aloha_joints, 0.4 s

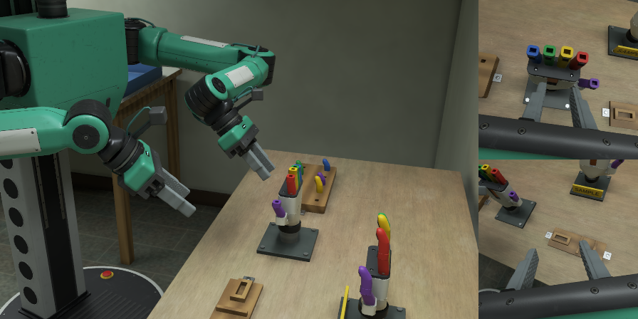R joints 87 65 -84 105 -86 49 -6, 662 -281 1007, 50 50 -71, 70 -71 0, 58. L joints 84 14 -86 95 -138 96 92, 678 -3 961, 64 16 -75, 25 -97 0, 34. Torso joints 583. Base. Camera 1161 -931 1431, -47 79 -39, 86 51 1
[1.460, 0.242, -1.497, 1.657, -2.402, 1.667, 1.603, 0.31, 1.517, 1.134, -1.465, 1.833, -1.507, 0.849, -0.102, 0.53, 0.583, 0.000, 0.000, 0.000]

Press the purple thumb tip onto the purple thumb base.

[1.427, 0.477, -1.493, 1.845, -2.409, 1.635, 1.573, 0.31, 1.517, 1.134, -1.465, 1.832, -1.506, 0.849, -0.104, 0.53, 0.583, 0.000, 0.000, 0.000]
